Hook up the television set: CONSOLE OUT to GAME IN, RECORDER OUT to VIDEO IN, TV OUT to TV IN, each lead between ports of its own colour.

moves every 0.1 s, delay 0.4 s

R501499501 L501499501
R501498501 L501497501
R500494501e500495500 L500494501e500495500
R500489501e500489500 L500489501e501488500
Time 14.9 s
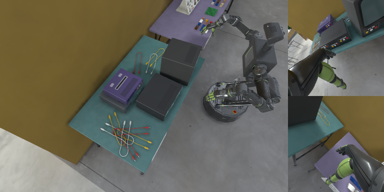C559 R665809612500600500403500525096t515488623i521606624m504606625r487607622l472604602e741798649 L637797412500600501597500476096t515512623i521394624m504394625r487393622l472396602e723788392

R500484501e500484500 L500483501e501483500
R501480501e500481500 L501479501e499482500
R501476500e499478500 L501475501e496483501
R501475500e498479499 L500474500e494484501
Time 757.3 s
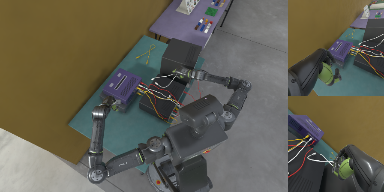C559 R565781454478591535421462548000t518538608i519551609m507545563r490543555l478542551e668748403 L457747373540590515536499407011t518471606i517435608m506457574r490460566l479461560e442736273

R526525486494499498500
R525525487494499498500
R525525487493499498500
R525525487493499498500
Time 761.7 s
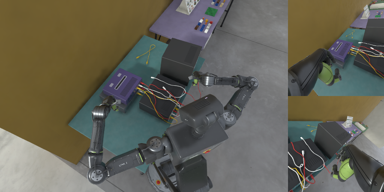C559 R588764430485598510512492599011t517529607i517565608m506543574r490540566l479539560e669736403 L457747373540591515536499407011t518471606i517435607m506457574r490460566l479461560e442735273

R479516505499517503500e465490515
R476522507500517503500e462491514
R473527509500515503500e459492512
R470532511500514502500e455489510
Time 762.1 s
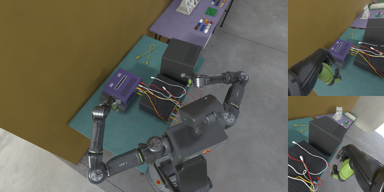C559 R581767431483598512538495592011t517529607i517565608m506543574r490540566l479539560e656733412 L456747373540591515536499407011t518471606i517435607m506457574r490460566l479461560e442736273

R469535513501513502500e454491508
R469536514501511502500e455503506
R471536514501509502500
R472539513500509502500
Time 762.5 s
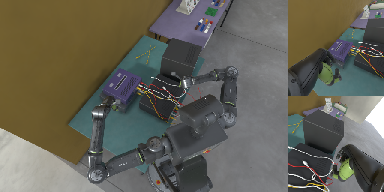C559 R567780436483597516562498579011t517529607i517565608m506543574r490540566l479539560e634728420 L456747373540590515536499407011t518471606i517435607m506457574r490460566l479461560e442736273

R474539512500508503500
R478538510501507502500
R484533507501506501500e475521497
R490528504501505502500e483516497
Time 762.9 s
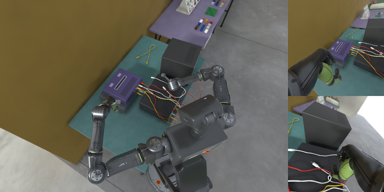C559 R554797443484597519574499568011t517529607i517565608m506543574r490540566l479539560e616733422 L456747373540590515536499407011t518471606i517435607m506457574r490460566l479461560e442736273

R496519502
R500508500500501501500
hold
hold
